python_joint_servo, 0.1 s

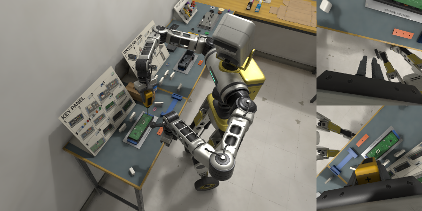R joints 97 27 -90 95 -76 84 133, 432 -42 1054, -8 18 -98, 91 41 0, 42. L joints 97 55 -106 123 88 -80 32, 359 200 972, 0 0 -100, -59 -81 0, 15. Torso joints 461. Base. Camera 519 721 1960, -12 -61 -78, -99 16 2
right.servo_j([1.685, 0.467, -1.578, 1.650, -1.323, 1.471, 2.327])
right.gripper.move(0.042)
left.servo_j([1.697, 0.957, -1.843, 2.151, 1.544, -1.393, 0.560])
left.gripper.move(0.015)
torso.move(0.461)
base.move(0.000, 0.000, 0.000)

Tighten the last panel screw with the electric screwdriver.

right.servo_j([1.672, 0.469, -1.586, 1.652, -1.333, 1.458, 2.325])
right.gripper.move(0.032)
left.servo_j([1.697, 0.956, -1.842, 2.147, 1.547, -1.394, 0.558])
